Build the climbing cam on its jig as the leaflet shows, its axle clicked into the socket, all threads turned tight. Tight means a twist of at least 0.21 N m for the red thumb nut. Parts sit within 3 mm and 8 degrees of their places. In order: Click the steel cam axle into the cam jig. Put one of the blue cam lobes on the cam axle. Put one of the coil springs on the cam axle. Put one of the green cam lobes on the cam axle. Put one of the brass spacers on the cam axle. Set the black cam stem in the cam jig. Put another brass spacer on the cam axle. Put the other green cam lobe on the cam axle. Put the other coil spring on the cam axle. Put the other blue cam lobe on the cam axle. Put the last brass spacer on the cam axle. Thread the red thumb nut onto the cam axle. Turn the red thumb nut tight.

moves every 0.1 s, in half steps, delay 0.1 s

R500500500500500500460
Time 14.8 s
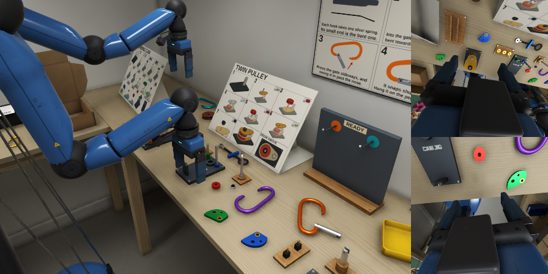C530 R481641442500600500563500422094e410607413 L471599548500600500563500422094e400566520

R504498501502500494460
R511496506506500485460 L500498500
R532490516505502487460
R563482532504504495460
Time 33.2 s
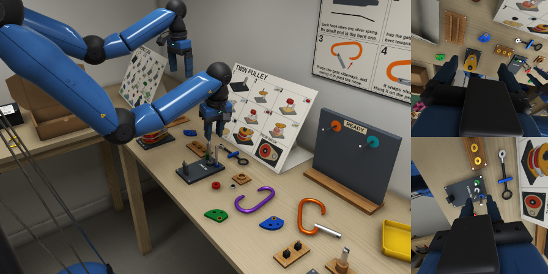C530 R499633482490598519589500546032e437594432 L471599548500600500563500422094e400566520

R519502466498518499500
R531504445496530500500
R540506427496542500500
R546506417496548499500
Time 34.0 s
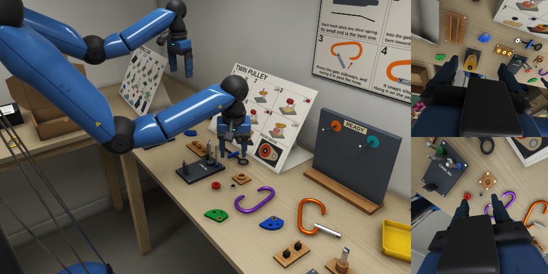C530 R515635453501599516600501492053e440595422 L471599548500600500563500422094e400566520

R550506412499552497500
R550506412501550498500
R550506412501550498500
R551508410501552496500
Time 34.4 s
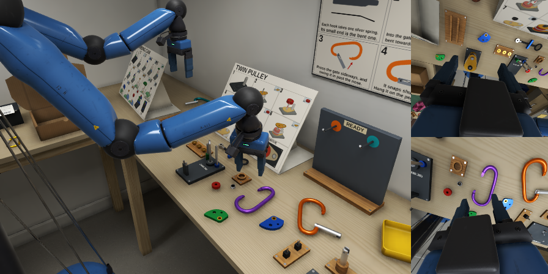C530 R526637434508599515589500454053e443594415 L471599548500600500563500422094e400566520

R550510412503550497500
R544528421503546497500
R538544431503540497500
R526552454501526498500
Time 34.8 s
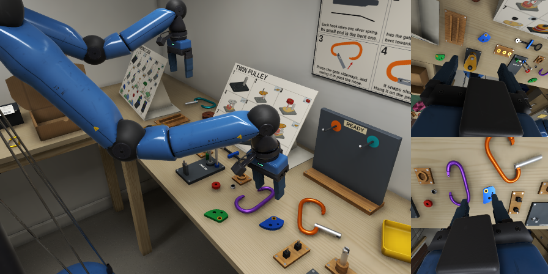C530 R537642415515598513566500425053e448592408 L471599548500600500563500422094e400566520

R513550477501512498500
R505538493501504498500
R501522498
R500512500
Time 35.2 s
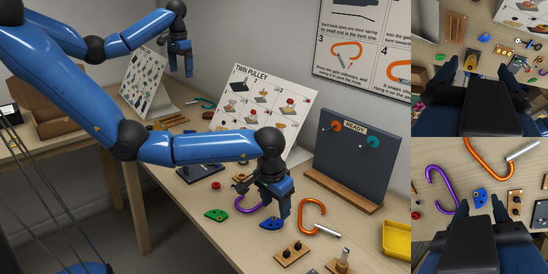C530 R540652410517598512559500419053e450590406 L471599548500600500563500422094e400566520

R498506499
R497502501
hold
R500500500
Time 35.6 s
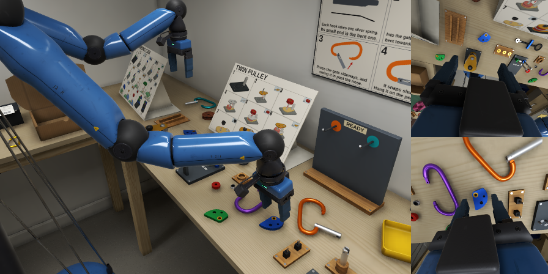C530 R539653410517598512559500419053e450590406 L471599548500600500563500422094e400566520

hold
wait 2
R500514500500502500500
R500528500
R500534500
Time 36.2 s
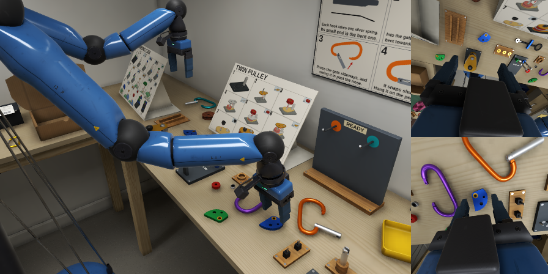C530 R539655410517598512558500419053e450590406 L471599548500600500563500422094e400566520

R500534500
R500528500
R500516500
R498508499
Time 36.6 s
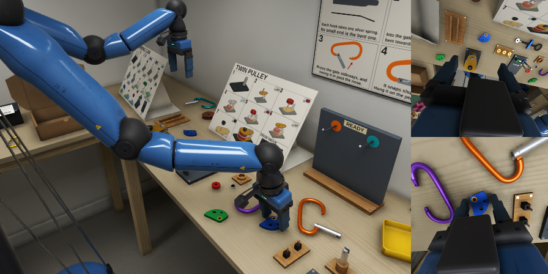C530 R540662410517598512558500419053e451589406 L471599548500600500563500422094e400566520

R500504500500500500479
hold
hold
hold
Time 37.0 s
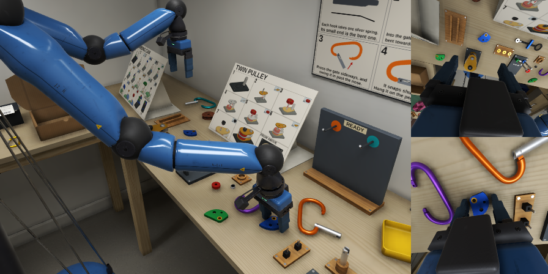C530 R540663410517598512558500419053e452589406 L471599548500600500563500422094e400566520

hold
hold
R498496499
R498484499
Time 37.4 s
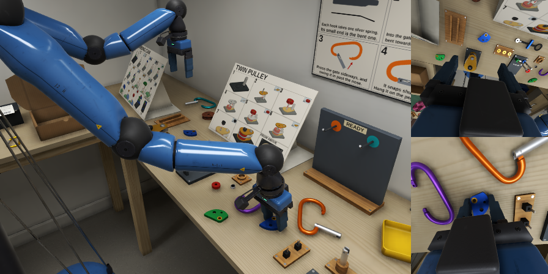C530 R540663410517598512558500419041e451589406 L471599548500600500563500422094e400566520

R500466500
R500440500
R497420501500498500500
R493406506500496500500
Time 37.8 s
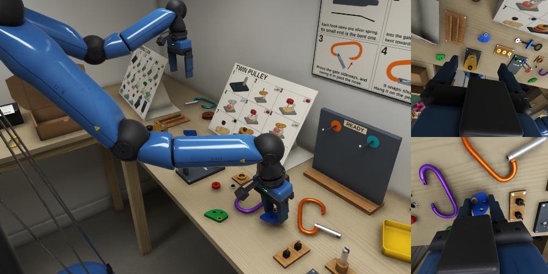C530 R540653410517598512559500419041e450590406 L471599548500600500563500422094e400566520

R489402517499490502500
R474422546497474503500
R460448573495460502500
R450474588497450503500
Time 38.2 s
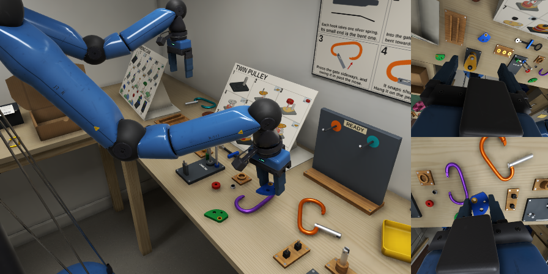C530 R537636415515598513566499425041e449591408 L471599548500600500563500422094e400566520

R446492593497446503500
R446500595497446503500
R446500595499446504500
R446500595500444504500
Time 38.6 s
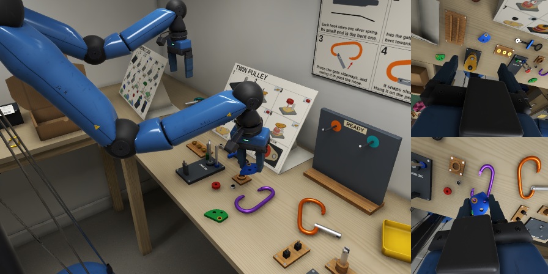C530 R524633438507599514592499461041e444594415 L471599548500600500563500422094e400566520

R446500593501446503500
R446500593502446501500
R446498595504446501500
R446498593504448501500
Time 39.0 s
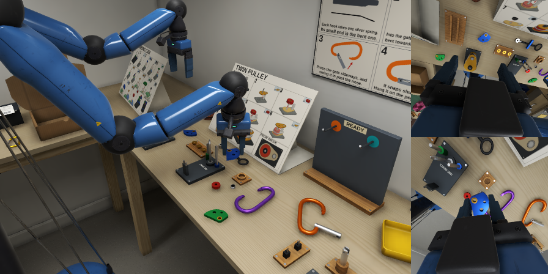C530 R512633459499599516600500502041e440595422 L471599548500600500563500422094e400566520

R450498590504450501500
R457500576506456502500
R465500560506464502500
R477500538504478500500
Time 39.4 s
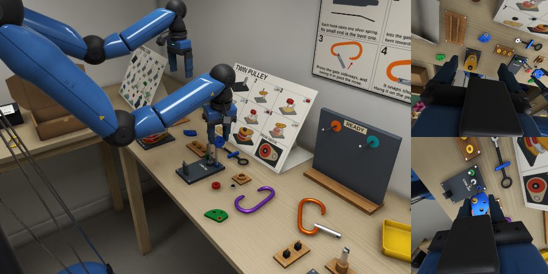C530 R502633477492598518593501537041e438595429 L471599548500600500563500422094e400566520

R485498522503488499500
R491498512502492501500
R495498507
hold
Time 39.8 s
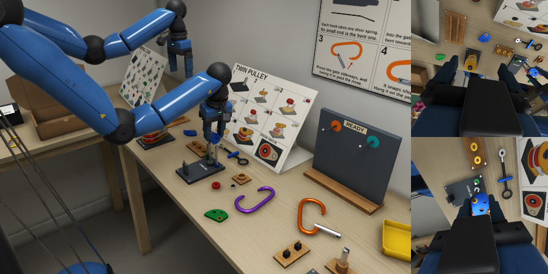C530 R499633482490598518589500546041e437594432 L471599548500600500563500422094e400566520

hold
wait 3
R500504500
R497510501
R497516501
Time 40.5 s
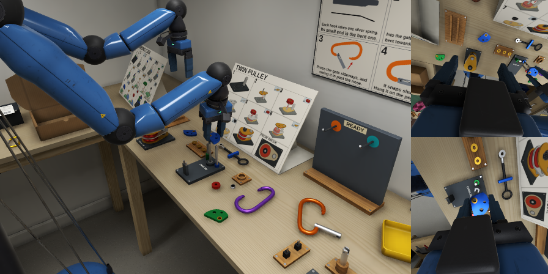C530 R499633482490598519589500546041e437594432 L471599548500600500563500422094e400566520

R500522500
R500534500
R500544500
R500552500
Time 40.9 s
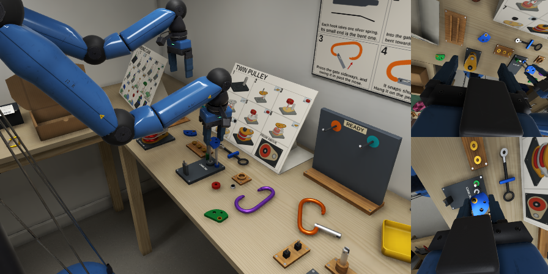C530 R499639482490598518589500546041e437595431 L471599548500600500563500422094e400566520

R500558500
R500558500
R500552500
R500538500
